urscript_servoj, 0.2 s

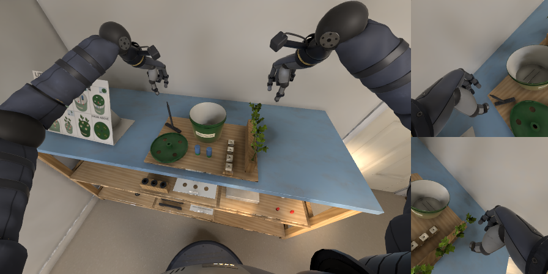R joints 89 57 -61 109 70 -92 46, 547 -270 305, 0 0 -100, 100 -1 0, 31, tips 15 15 125, 15 78 125, 6 44 75, -10 40 67, -21 39 60. L joints 88 30 -67 74 73 -73 13, 684 129 261, 2 -1 -100, -88 48 -2, 26, tips 15 -18 125, 15 -75 126, 6 -44 75, -10 -40 66, -21 -39 60. Torso joints 703. Camera 129 -7 563, 67 -5 -74, -8 -100 0
servoj([1.5485, 1.0033, -1.0654, 1.9013, 1.2225, -1.6099, 0.8083]) # right
rq_move(172) # right
set_thumb([0.015, 0.015, 0.125]) # right
set_index([0.015, 0.078, 0.125]) # right
set_middle([0.006, 0.044, 0.075]) # right
set_ring([-0.010, 0.040, 0.067]) # right
set_little([-0.021, 0.039, 0.060]) # right
servoj([1.5319, 0.5254, -1.1746, 1.2890, 1.2780, -1.2723, 0.2283]) # left
rq_move(185) # left
set_thumb([0.015, -0.018, 0.125]) # left
set_index([0.015, -0.075, 0.126]) # left
set_middle([0.006, -0.044, 0.075]) # left
set_ring([-0.010, -0.040, 0.066]) # left
set_little([-0.021, -0.039, 0.060]) # left
set_torso([0.703])

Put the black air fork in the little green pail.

servoj([1.5525, 1.0014, -1.0642, 1.8974, 1.2255, -1.6133, 0.8061]) # right
rq_move(198) # right
set_thumb([0.015, 0.023, 0.124]) # right
set_index([0.015, 0.068, 0.124]) # right
set_middle([0.006, 0.044, 0.073]) # right
set_ring([-0.010, 0.040, 0.065]) # right
set_little([-0.021, 0.040, 0.058]) # right
servoj([1.4791, 0.5013, -1.1750, 1.1910, 1.3649, -1.1872, -0.0042]) # left
rq_move(202) # left
set_thumb([0.015, -0.019, 0.125]) # left
set_index([0.015, -0.073, 0.125]) # left
set_middle([0.006, -0.044, 0.074]) # left
set_ring([-0.010, -0.040, 0.065]) # left
set_little([-0.021, -0.040, 0.060]) # left
set_torso([0.701])
